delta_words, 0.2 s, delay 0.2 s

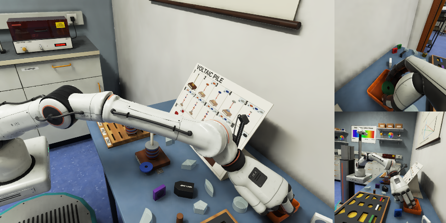R 316 545 427, 37 87 33, 67 0 -74, 41, tips 21 35 176, 34 96 178, 9 97 178, -15 60 80, -31 60 73. Camera 576, 1 52 86, 100 -2 0

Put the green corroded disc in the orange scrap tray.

R right 1 down 2 tipaway 0 close 1t500499500i500501500m500501500r500500500l501500500
